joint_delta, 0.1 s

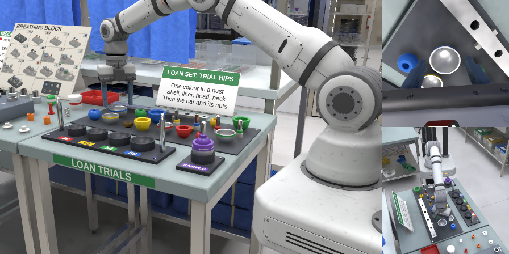R joints 2 55 58 0 67 28, 765 -25 51, 0 0 -100, -51 -86 0, 69. Torso joints 421. Camera -105 752 359, 57 -76 -32, -80 -60 2

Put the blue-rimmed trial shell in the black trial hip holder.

R500500504500498500500
